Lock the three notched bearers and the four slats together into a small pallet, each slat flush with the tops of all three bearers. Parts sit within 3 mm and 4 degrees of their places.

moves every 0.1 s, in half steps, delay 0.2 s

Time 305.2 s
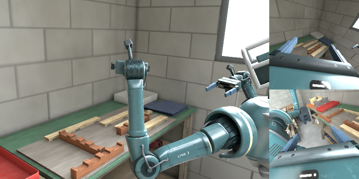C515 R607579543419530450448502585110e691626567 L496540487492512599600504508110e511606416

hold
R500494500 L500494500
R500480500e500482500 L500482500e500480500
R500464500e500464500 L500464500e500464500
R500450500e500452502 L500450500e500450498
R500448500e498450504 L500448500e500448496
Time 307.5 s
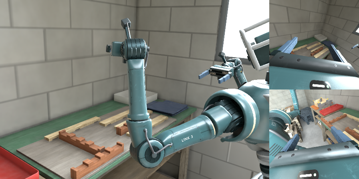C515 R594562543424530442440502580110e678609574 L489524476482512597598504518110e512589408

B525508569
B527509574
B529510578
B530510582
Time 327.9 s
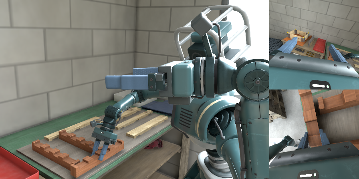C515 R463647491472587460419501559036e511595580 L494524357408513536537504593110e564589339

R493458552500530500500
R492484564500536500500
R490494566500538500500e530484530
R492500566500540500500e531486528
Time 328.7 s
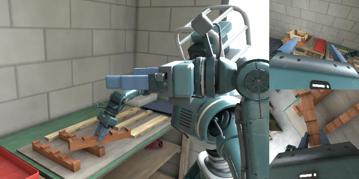C515 R460634513457587476452501587036e520587590 L494524357408513536537504593110e564589339

R492498566500538500500
R492498566500538500500
R494498566500538500500
R494498566500538500500
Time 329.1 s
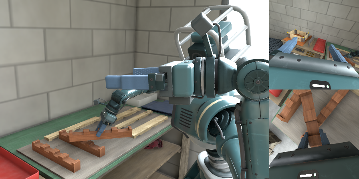C515 R458634526452587489478500597036e525585595 L494524357408513536537504593110e564589339

R494498568502538500500
R496500568502538500500
R496500568500538500500
R494498566500538500500
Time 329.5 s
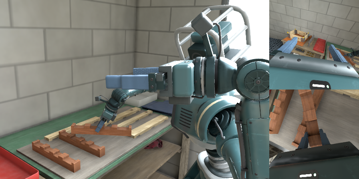C515 R457634540451587503505500600036e530584597 L494524357408513536537504593110e564589339

R496498566500538500500
R496498566500538500500
R496500566500538500500
R496504564500538500500
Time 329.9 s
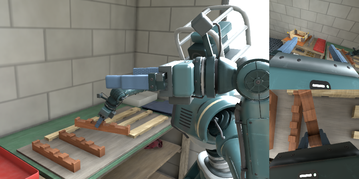C515 R456634554453587516532500595036e533582599 L494524357408513536537504593110e564589339

R499514560500536500500
R498538544500526500500
R499562526502514500500
R500564508
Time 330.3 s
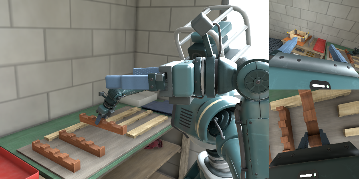C515 R455636567459587528556500583036e535582600 L494524357408513536537504593110e564589339

R500548502500502500500e496506498
R500522498
hold
hold
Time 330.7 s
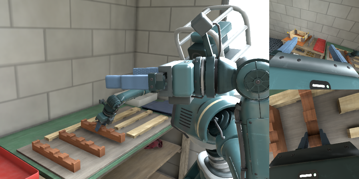C515 R455648569460587530559499581036e534585599 L494524357408513536537504593110e564589339

R502498500
hold
R500506502
R498514504
R500518504498498500500
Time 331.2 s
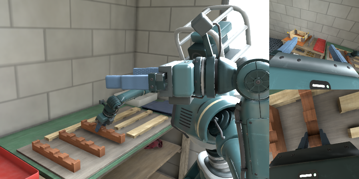C515 R455648569460587530559500581036e534585599 L494524357408513536537504593110e564589339

R500514502
hold
hold
hold
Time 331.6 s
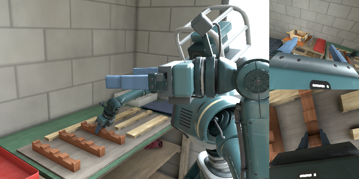C515 R455652570460587529559500581036e534585599 L494524357408513536537504593110e564589339

hold
R500500498500502500500
R500502498
R500504500
R500504500500500500500
hold
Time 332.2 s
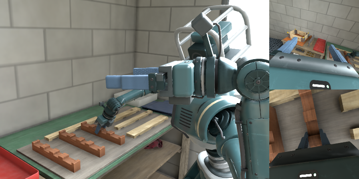C515 R455652570460587529559500581036e534586599 L494524357408512536537504593110e564589339

hold
R500500500
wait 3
R500500500500500500518
hold
hold
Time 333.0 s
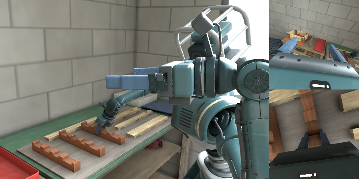C515 R455652570460587529559500581037e534586599 L494524357408513536537504593110e564589339

hold
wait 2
R500488500
R500474500
R500454500
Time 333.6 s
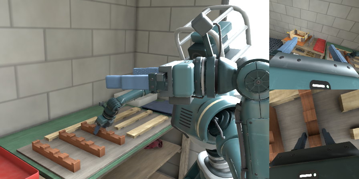C515 R455652570460587529559500581054e534586599 L494524357408513536537504593110e564589339

R500440500
R500434500
R500438500
R500452500
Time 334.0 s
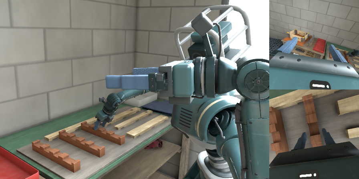C515 R455643570460587529559500581054e535583599 L494524357408513536537504593110e564589339

R500466500
R500482502
hold
hold
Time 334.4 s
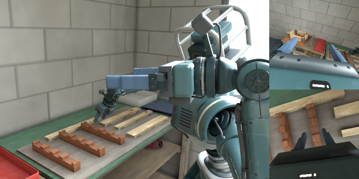C515 R455633570460587529559500581054e535581600 L494524357408512536537504593110e564589339

R500500500
hold
R500490500e498488500 L500492500e500492500
R500476500e498474500 L500476500e500476500
R500460500e500462500 L500458500e502458498
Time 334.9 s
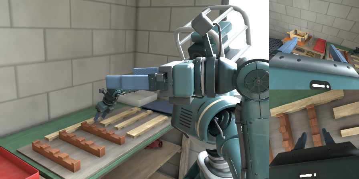C515 R455632570460587529559500581054e535581600 L494524357408513536537504593110e564589339

R500450500e500458500 L500448500e506446496
R500452500e500458500 L500452500e504450498
R500456500e500458500 L500456500e500456500
R500458498e500458500 L500458500e498458500
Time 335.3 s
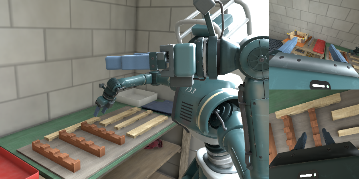C515 R454623570460587529559500581054e535574600 L494515357408513536537504593110e565581339

R500460500e500460500 L500460500e500462500
R500462500e500460500 L500462500e500462500
R500464500e500462500 L500464500e498464502
R500470500e500460500 L500470500e494472504
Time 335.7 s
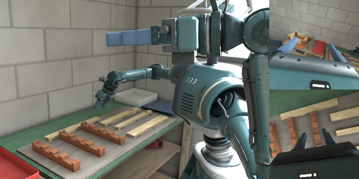C515 R455614570460587529559500581054e535565600 L494506357408513536537504593110e565572339

R500484500e500472500 L500484500e494486504
hold
hold
hold
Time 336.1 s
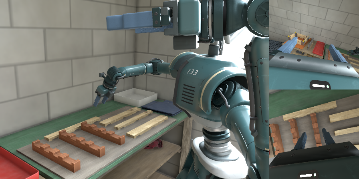C515 R455609570460587529559500581054e535558600 L494501357408512536537504593110e564566339

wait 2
R500500500 B500498500
B499494500
B498489500
B497483500
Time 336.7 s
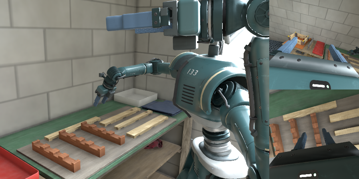C515 R455609570460587529559500581054e535558600 L494501357408512536537504593110e564566339

B497478500
B496474500
B496471500
B495467500
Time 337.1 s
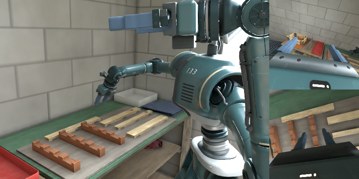C515 R455609575460587529559500581054e536558607 L494501362408512536537504593110e565566346

B495465500
B494463500
B494462500
B494461500
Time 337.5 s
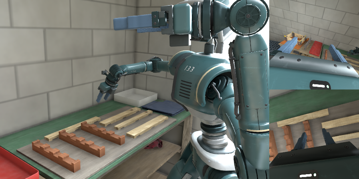C515 R456609590460587529559500581054e536558620 L495501377408512536537504593110e566566359

B494461500
B494462500
B495464500
L500500498 B495467500
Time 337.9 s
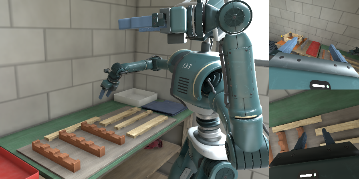C515 R457609606460587529559500581054e538558636 L496501393408512536537504593110e567566375

B496470500
B496474500
B497477500
B497482500
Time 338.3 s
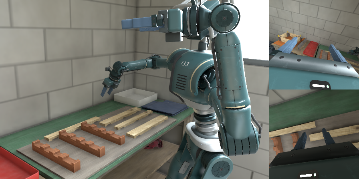C515 R458610620460587529559500581054e539558650 L497501407408513536537504593110e568566389

B498487500
B499493500
hold
hold
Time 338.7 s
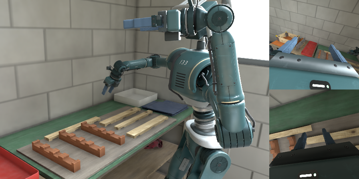C515 R459610628460587529559500581054e539558658 L498501415408513536537504593110e569566398

hold
hold
hold
hold
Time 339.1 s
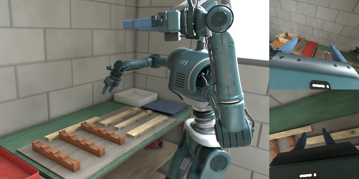C515 R459609629460587529559500581054e539558659 L498501416408513536537504593110e569566398

hold
Re502508500
Re502520498
Re502528496
Re504532496
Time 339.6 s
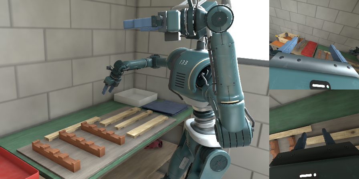C515 R459609629460587529559500581054e539558659 L498501416408513536537504593110e569566398

Re502534494
Re502538492
Re503540490
Re503544488
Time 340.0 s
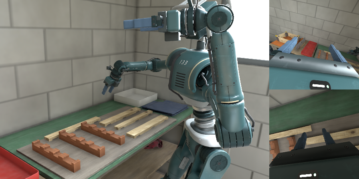C515 R459609629460587529559500581054e540565658 L498501416408513536537504593110e569566398

Re503550486
Re503554482
R502500502e501558476
Re500562470
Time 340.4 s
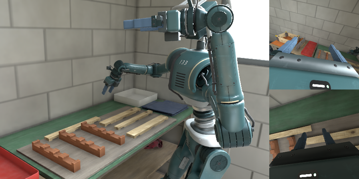C515 R459609628460587529559500581054e540574656 L498501416408513536537504593110e569566398

R500502500e498566464
R500502500e496566458
Re495564452
Re494552458
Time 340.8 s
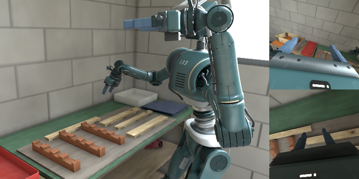C515 R459609628460587529559500581054e541586650 L498501416408513536537504593110e569566398

R500500500500502500500
hold
hold
R502500500500498500520
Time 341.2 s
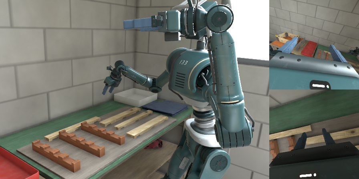C515 R459609629460587529559500581054e540597642 L498501416408513536537504593110e569566398

R508500498498492498500
R516500499496486496500e517484521
R526498497494478492500e528468536
R536500496495472490500e538456546
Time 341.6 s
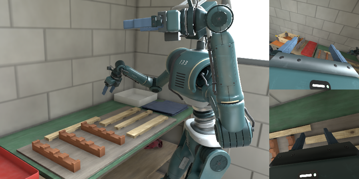C515 R460609628460588527556500583069e541596643 L498501416408513536537504593110e569566398

R542500492495466488500e543450548
R546502493495464488500
R550504493495462488500
R554508493497462488500
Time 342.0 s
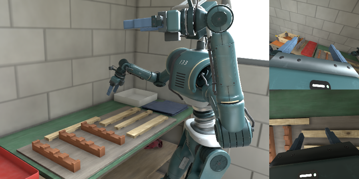C515 R467609627463591516538500592074e548588651 L498501416408512536537504593110e569566398

R556510493499462490500
R559512491498462492500
R561518491498460494500
R563520489500460496500
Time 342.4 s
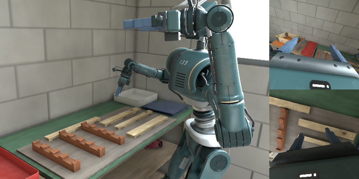C515 R479611626467594504512500599074e558583657 L498501416408512536537504593110e569566398

R565524490500462498500
R567526488500462500500
R571530488500460500500
R571532486500460502500
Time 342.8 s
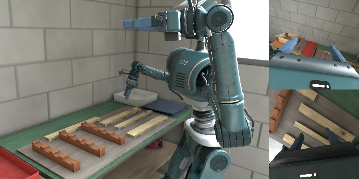C515 R492615624469595494483500599074e572587655 L498501416408512536537504593110e569566398

R573536484498462504500
R573538482498462506500e595530439
R573540482496462508500e598522433
R575542480495462510500e600504431
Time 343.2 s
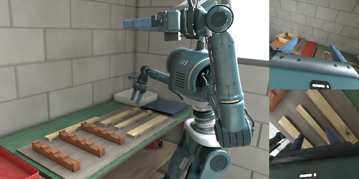C515 R507622621470594485457501590074e591592648 L498501416408513536537504593110e569566398

R577544480493462510500e598492431
R577546478491462510500e585504411
R575548480489466509500e568518398
R565550482492470508500e550522401
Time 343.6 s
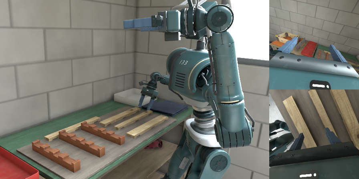C515 R523631617469591472434500575074e611594634 L498501416408513536537504593110e569566398

R547546485494476506500e530512434
R529538490496484504500e516500467
R512524497e507498488
hold
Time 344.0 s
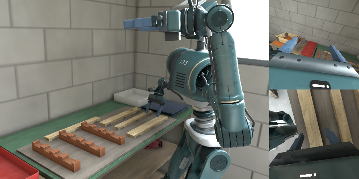C515 R534640613470587461421500561074e622597615 L498501416408512536537504593110e569566398

hold
hold
hold
R500514496
R500530492
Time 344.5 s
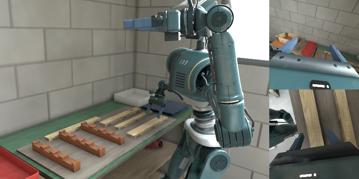C515 R535642613471587460420500560074e623597613 L498501416408513536537504593110e569566398

R500542492
R500544496
R500540498
R500532498
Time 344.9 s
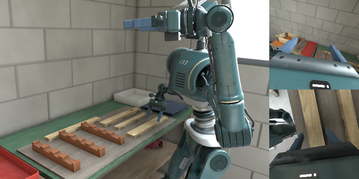C515 R535648612470587460420500560074e623598612 L498501416408513536537504593110e569566398

R500518498
hold
hold
R500500502500500500470
